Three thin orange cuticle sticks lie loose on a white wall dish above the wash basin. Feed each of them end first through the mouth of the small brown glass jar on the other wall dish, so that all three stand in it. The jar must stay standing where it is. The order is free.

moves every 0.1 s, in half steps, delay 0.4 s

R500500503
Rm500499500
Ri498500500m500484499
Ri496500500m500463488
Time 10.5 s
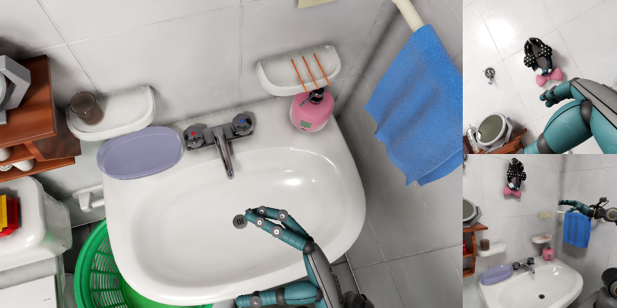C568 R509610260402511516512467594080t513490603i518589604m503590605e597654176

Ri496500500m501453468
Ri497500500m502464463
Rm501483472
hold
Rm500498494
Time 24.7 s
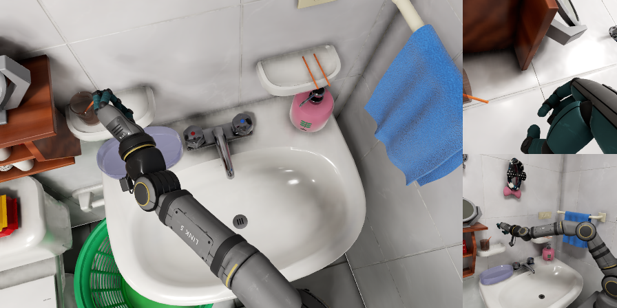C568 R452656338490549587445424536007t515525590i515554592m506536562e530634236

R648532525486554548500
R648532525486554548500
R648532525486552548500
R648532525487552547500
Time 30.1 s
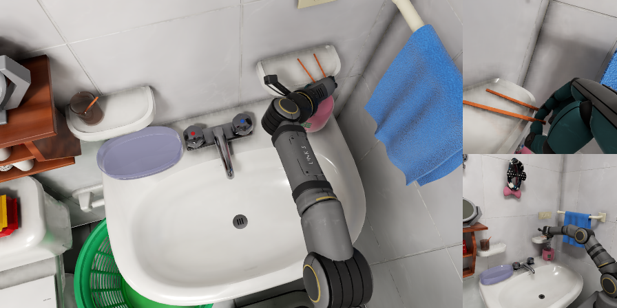C568 R555689368510582556591469529000t514531590i516544591m506537557e545649256

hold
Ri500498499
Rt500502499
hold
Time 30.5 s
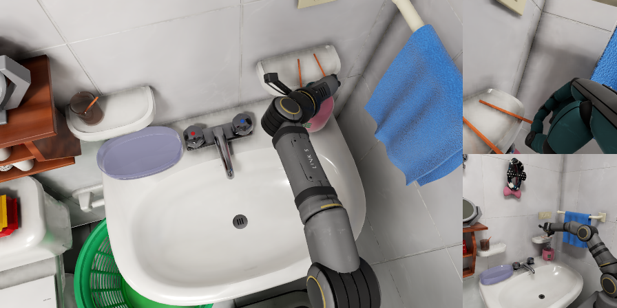C568 R554682363510582557591469529000t515532589i516542591m506537556e545645252

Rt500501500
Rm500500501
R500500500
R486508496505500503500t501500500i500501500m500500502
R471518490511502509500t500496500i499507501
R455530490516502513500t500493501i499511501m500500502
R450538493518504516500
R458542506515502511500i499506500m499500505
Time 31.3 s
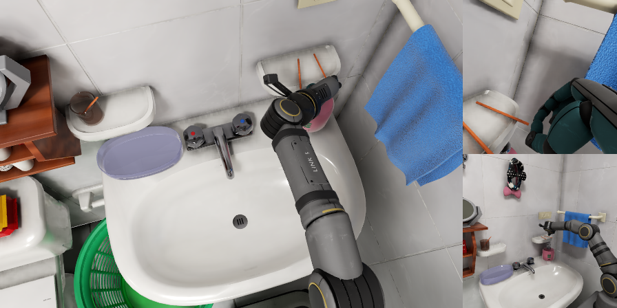C568 R554680362510582556591469529000t514532590i516542591m506537556e545642250

R475542521t500498500
R490536529505500503500
R497530528m500500501
R498520520
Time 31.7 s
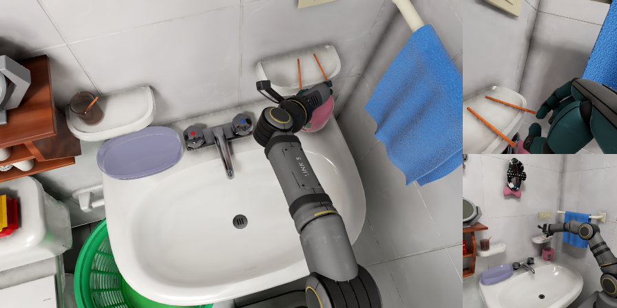C568 R547684361506578563593473525005t514526591i515552592m506537558e542642249

hold
R501504504500500500500
R501500502
hold
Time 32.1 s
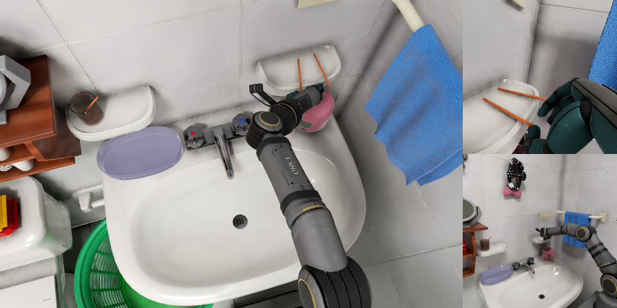C568 R545690365504576565594474524007t514525591i515554592m505536562e541646253

hold
Rt500502500i500498500
Rt500505500i500495500
hold
Rt500503500i501495500
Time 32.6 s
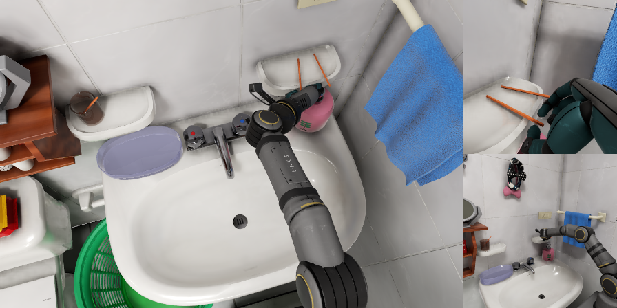C568 R545691366504576565594474524007t514525591i515554592m505536562e541647253

Rt500502500i501495500
Rt500502500i501495500
Rt500503500i500495500
Rt500503500i500496500
Rt500500499i500499499
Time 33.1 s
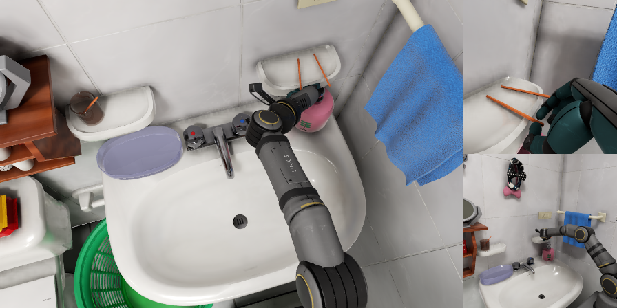C568 R545691366504576565594474524000t515530591i516548592m505536562e541647253

Rt501502498i501497498m500500499
R500498500m500500497
R502488499t501503499
R502476496t500503499m500500497
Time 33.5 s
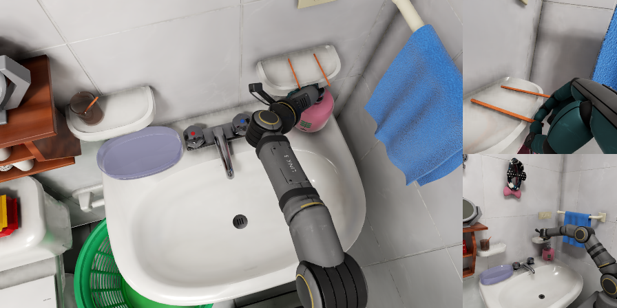C568 R545691366504576565594474524000t514531591i516545593m505536562e541647253

R500462487i500497499m500500497
R498450478
R494446468
R494448461m500501499
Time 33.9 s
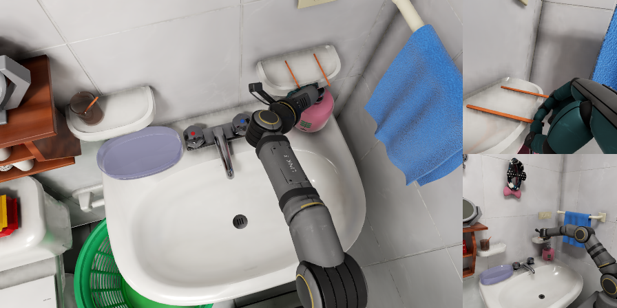C568 R545690365504576565594474524000t515532590i516544592m505536559e541646253

R494462468i501497498
hold
hold
hold
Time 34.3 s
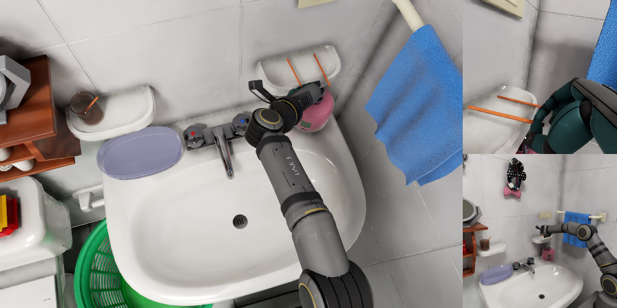C568 R544682361504576565594474524000t514532590i516544592m505537557e541641249

hold
R486488483502490490500
R469478469506478479500
R449466449511466467500
